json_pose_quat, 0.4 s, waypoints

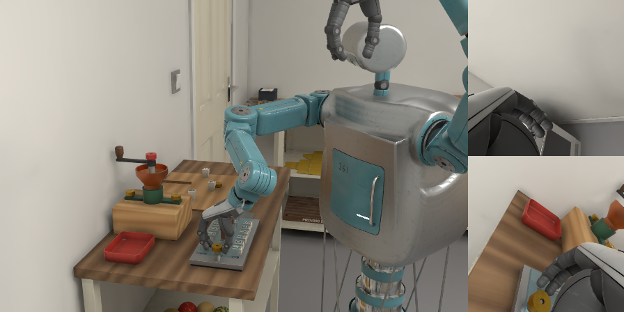R 531 -48 905, 0 0 -100, 48 -88 0, 35, tips 15 22 124, 24 72 125, 6 72 125. L 451 300 1406, 0 0 -100, -100 0 0, 45, tips 15 -17 124, 21 -77 125, 4 -77 125. Base. Camera 985 899 1471, -45 -84 -30, -89 47 1
{"right": {"position": [0.531, -0.048, 0.905], "rotation": [0.001, -0.969, -0.248, 0.000], "gripper": 0.035, "thumb": [0.015, 0.022, 0.124], "index": [0.024, 0.072, 0.125], "middle": [0.006, 0.072, 0.125]}, "left": {"position": [0.451, 0.300, 1.406], "rotation": [0.000, 0.707, -0.707, 0.000], "gripper": 0.045, "thumb": [0.015, -0.017, 0.124], "index": [0.021, -0.077, 0.125], "middle": [0.004, -0.077, 0.125]}, "base": [0.000, 0.000, 0.000]}

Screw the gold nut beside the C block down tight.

{"right": {"position": [0.530, -0.048, 0.905], "rotation": [0.004, -0.762, -0.647, 0.002], "gripper": 0.036, "index": [0.024, 0.073, 0.125]}, "left": {"index": [0.021, -0.076, 0.125]}}
